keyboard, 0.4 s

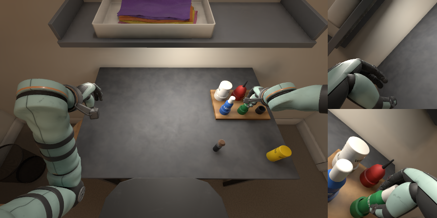R 363 529 361, 1 100 3, 30 -3 95, 21, tips 12 22 104, 17 55 105, 3 55 105. L -214 405 270, 0 100 7, -1 7 -100, 29, tips 13 -19 104, 18 -60 105, 3 -60 105. Base. Head 0 52. Camera 625, 0 85 53, 100 0 0

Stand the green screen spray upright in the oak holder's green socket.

R> f2 x15
